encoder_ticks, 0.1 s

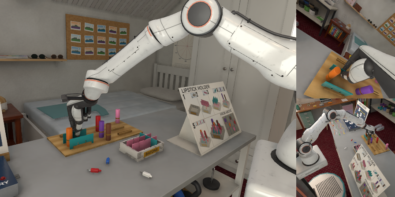R joints -7 55 73 -61 25 66, 870 43 52, 8 -3 -100, 94 -33 9, 0, tips 21 56 177, 23 78 178, 8 62 105, -14 57 94, -30 55 84. Torso joints 539. Base. Camera 182 628 432, 49 -84 -24, -86 -51 7
1974,2669,2883,1357,2327,2799,0,21,56,177,23,78,178,8,62,105,-14,57,94,-30,55,84,539,0,0,2048

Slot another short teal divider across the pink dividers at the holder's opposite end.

1973,2666,2881,1367,2331,2786,0,22,69,172,25,66,174,9,62,100,-14,57,90,-29,56,81,539,0,0,2048
